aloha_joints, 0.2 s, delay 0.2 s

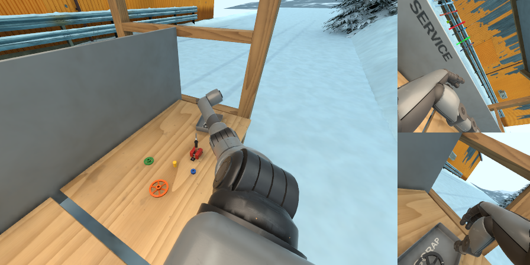R joints 22 50 34 38 -2 -36 34, 441 -892 181, 16 -29 -94, 33 -88 33, 37, tips 17 20 124, 26 74 124, 6 74 125, -13 40 67. L joints 10 61 35 121 98 -59 98, 533 320 628, 31 -95 10, -92 -27 30, 96, tips 17 13 122, 29 -106 123, 6 -107 125, -18 -107 121. Torso joints 783. Base. Head -62 41. Camera 91 -75 706, 36 -67 -65, -88 -47 0
[0.175, 1.067, 0.615, 2.120, 1.708, -1.029, 1.717, 1.00, 0.017, 0.013, 0.122, 0.029, -0.106, 0.123, 0.006, -0.107, 0.125, -0.018, -0.107, 0.121, 0.386, 0.867, 0.602, 0.666, -0.039, -0.629, 0.597, 0.39, 0.017, 0.020, 0.124, 0.026, 0.074, 0.124, 0.006, 0.074, 0.125, -0.013, 0.040, 0.067, 0.783, 0.000, 0.000, 0.000, -1.077, 0.707]

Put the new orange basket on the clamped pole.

[0.177, 1.068, 0.615, 2.119, 1.709, -1.030, 1.718, 1.00, 0.017, 0.013, 0.122, 0.029, -0.106, 0.124, 0.006, -0.107, 0.125, -0.018, -0.107, 0.121, 0.309, 0.808, 0.632, 0.835, -0.030, -0.701, 0.576, 0.55, 0.017, 0.010, 0.124, 0.027, 0.084, 0.124, 0.006, 0.084, 0.125, -0.013, 0.040, 0.067, 0.782, 0.000, 0.000, 0.000, -1.076, 0.707]
